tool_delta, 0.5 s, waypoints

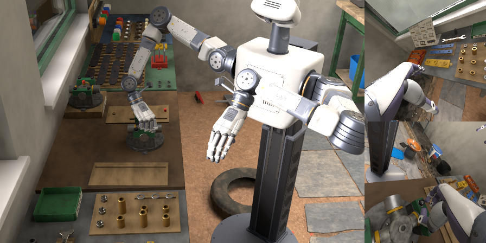R -144 985 1515, -1 100 -1, 68 0 -73, 8, tips 19 31 106, 17 65 108, 7 44 74, -10 40 66, -21 39 60. L 129 735 1036, 0 100 0, 66 0 75, 96, tips 15 12 123, 21 -106 124, 4 -106 125, -13 -107 122, -28 -104 102. Base. Camera 1085, 0 52 85, 100 -1 0

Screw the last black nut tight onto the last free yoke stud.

R524504502500500500499t498500500i500498499m500500500r500500500l500500500 L501498501500500500500 B500500500
